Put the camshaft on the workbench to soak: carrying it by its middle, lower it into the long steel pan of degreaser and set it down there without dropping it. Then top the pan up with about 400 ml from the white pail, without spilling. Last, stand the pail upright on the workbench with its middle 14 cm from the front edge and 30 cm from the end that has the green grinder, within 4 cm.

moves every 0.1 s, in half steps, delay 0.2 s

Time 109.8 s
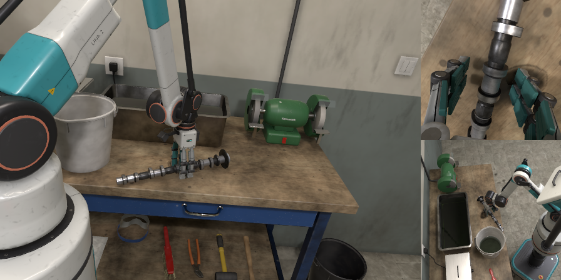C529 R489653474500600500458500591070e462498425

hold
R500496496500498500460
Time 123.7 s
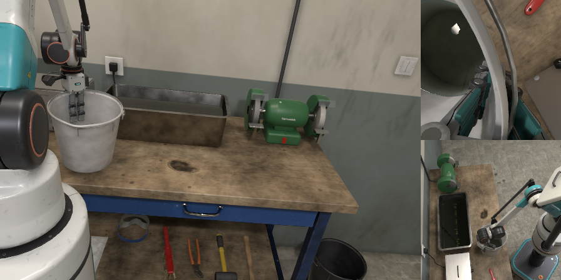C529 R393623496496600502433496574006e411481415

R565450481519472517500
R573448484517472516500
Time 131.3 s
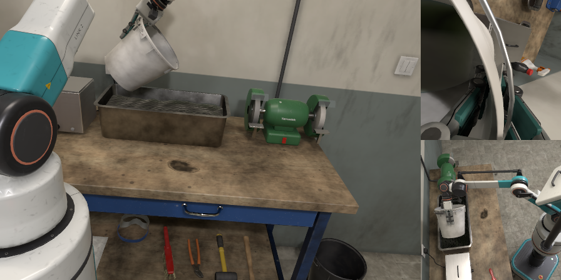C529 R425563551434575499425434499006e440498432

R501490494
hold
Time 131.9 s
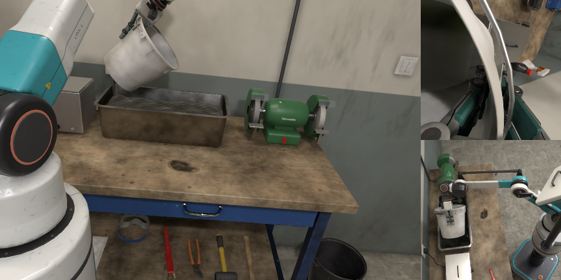C529 R425563550434575499425434499006e440498432

R518488484501502494500
R528488477
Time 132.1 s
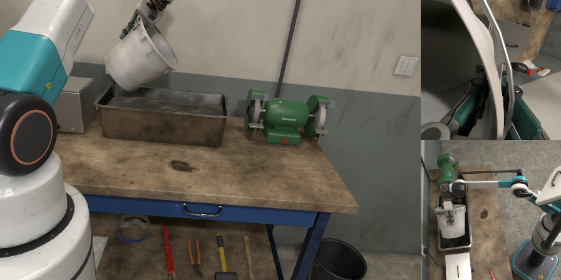C529 R425563550434575499425434499006e440498432

R541488466501500494500
R557488455500500491500
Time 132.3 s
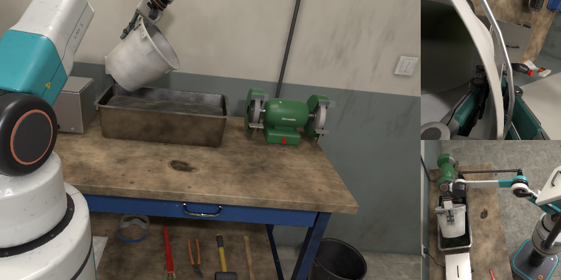C529 R427563549435576499424435500006e440496431

R570488446500502489500
R580488437501502487500
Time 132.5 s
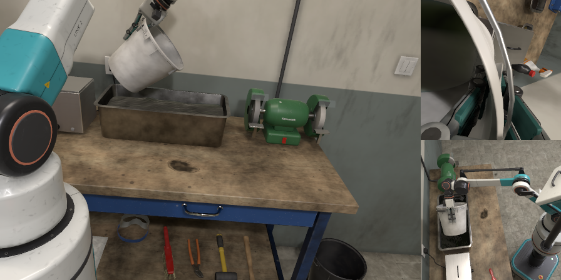C529 R431563546436577500423436500006e442494429

R587490433499500487500
R588492434499500487500
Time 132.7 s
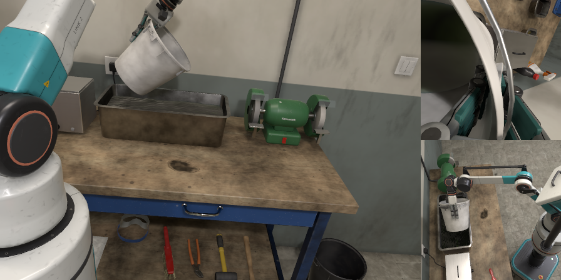C529 R436563542438578500422438500006e443490424

R588494434499502487500
R589496432499502487500
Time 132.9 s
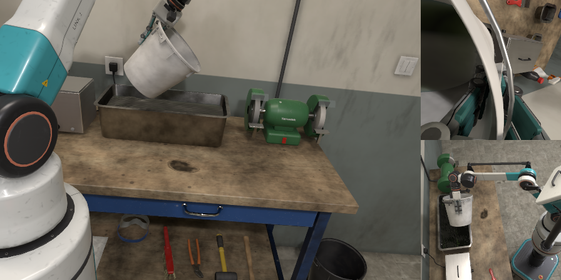C529 R448562534441581501419441500006e445487420

R591498433499502487500
R592500436499500487500
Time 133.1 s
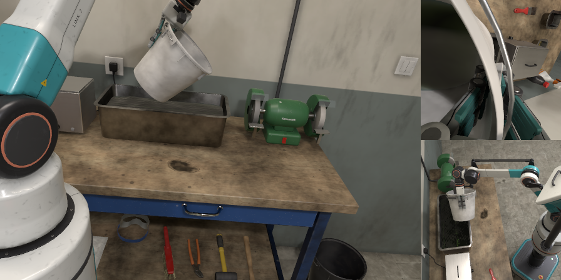C529 R457563527445583501417445501006e447483415

R593504438499500487500
R592506440499502487500
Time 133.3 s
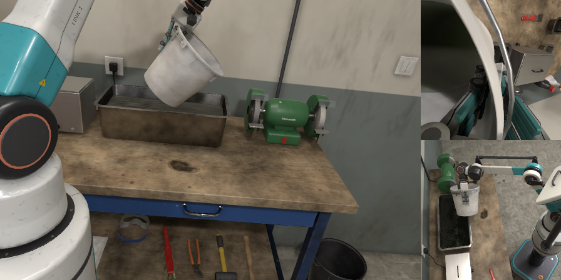C529 R467564520448585501415448502006e450481411

R592510440499502487500
R593514443499500487500
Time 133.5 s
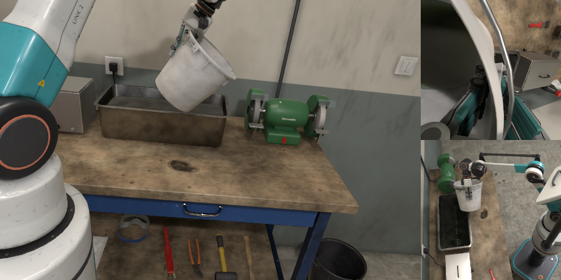C529 R477565513451587501413451502006e452480408

R594518446499500487500
R595522448499500487500
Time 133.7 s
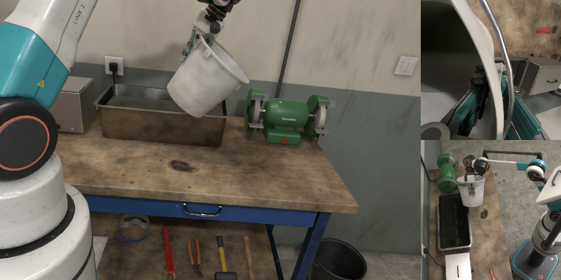C529 R487567507454589502411454503006e455479406

R594526452499500487500
R594530456499500487500
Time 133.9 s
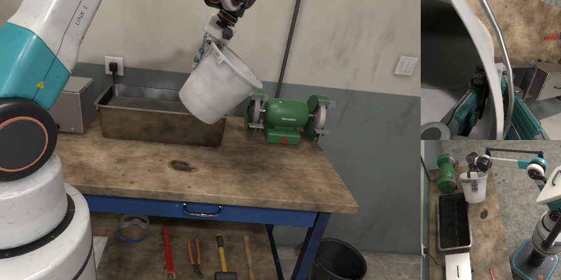C529 R497570501457590502410457503006e458480404

R594536461499500487500
R592542464499500487500
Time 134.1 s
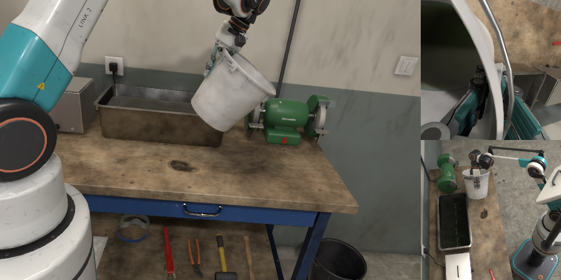C529 R508574496460592501409460503006e462481403

R590548470499498487500
R589552476499498487500
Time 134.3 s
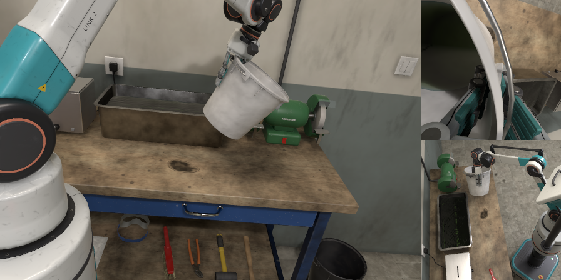C529 R518579492463593501407463503006e466483404

R585556481500498489500
R581560486500498489500
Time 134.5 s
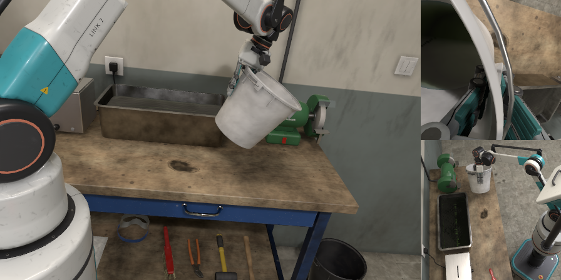C529 R528586489465594501406465502006e471487405

R575562489501498487500
R567562492500498485500
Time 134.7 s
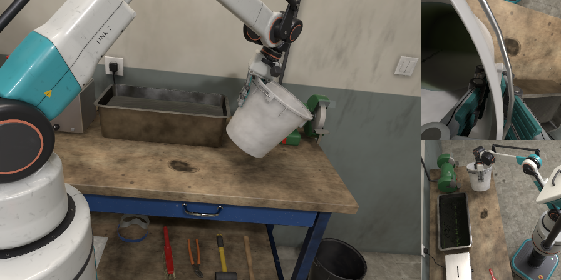C529 R537593487467594500406467502006e477492407

R553562495500498485500
R535560496499496482500
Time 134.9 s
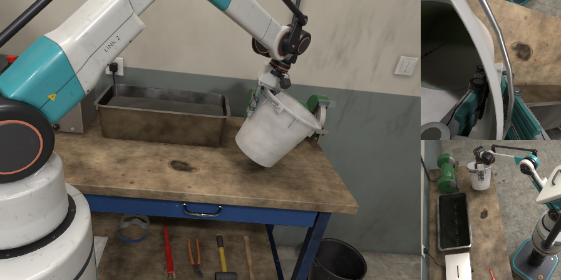C529 R546601486469595500405469501006e482498409

R503550497501496474500
R475540498501498468500
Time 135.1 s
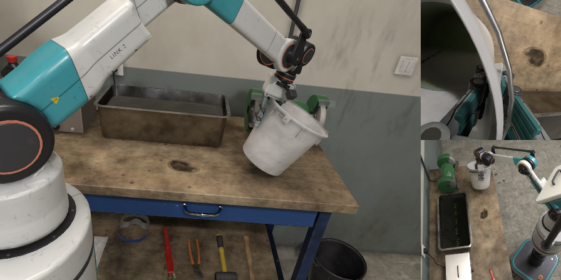C529 R552609485472596500404472500006e486504410

R457532498500500465500
R456532500501500468500
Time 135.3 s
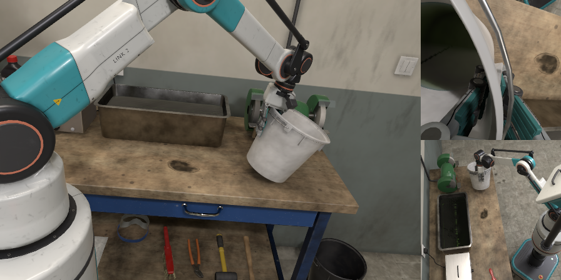C529 R554617485479598499402479499006e486505411

R464530502501500472500
R471528500502500477500
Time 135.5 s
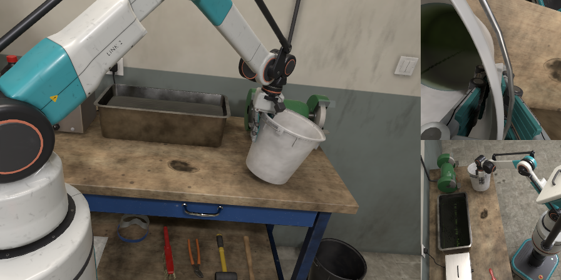C529 R549621485493600500400493498006e481500412

R480520500501500483500
R487510501500500489500
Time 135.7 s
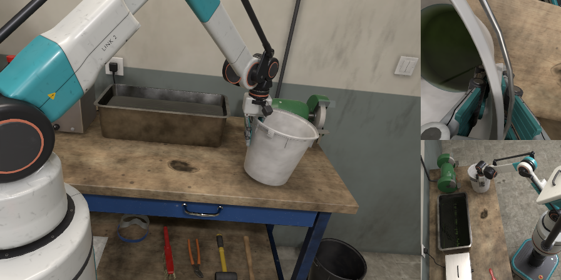C529 R545626485504600500400504499006e477497413

R492504499501500494500
R495500498
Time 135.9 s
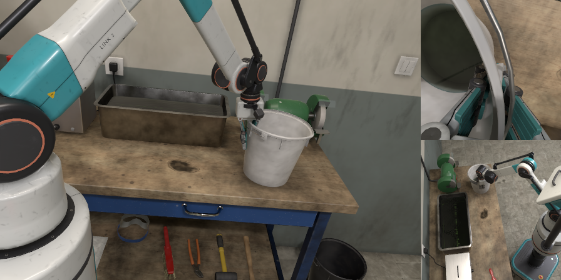C529 R543629485511599500401511499006e475497414

hold
hold
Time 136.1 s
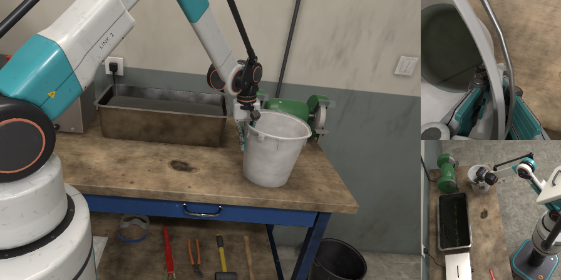C529 R542630486514599500401514500006e474497415

R499500497499500502540
R499500497499500502540
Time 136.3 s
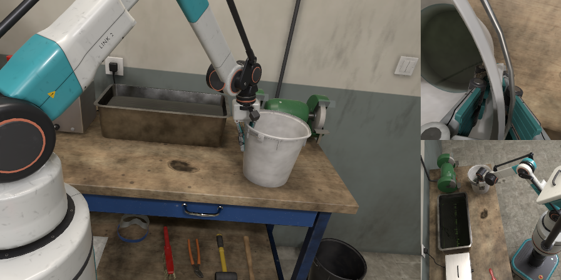C529 R542630486514599500401514499006e474497415

R499500497499498502540
R499498497500500500537
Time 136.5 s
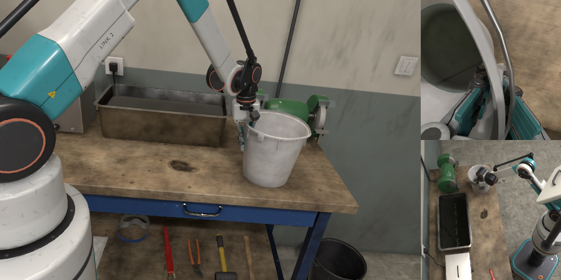C529 R542630486514599500401514500006e474497415

hold
hold
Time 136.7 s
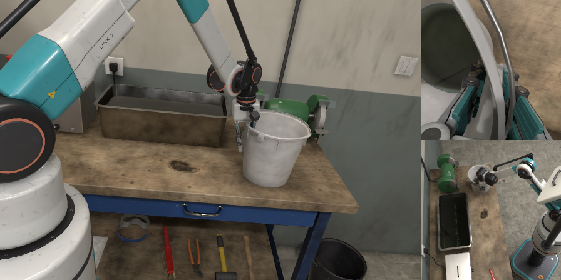C529 R541630486513599500401513499031e474497415

R499490497
R495480498
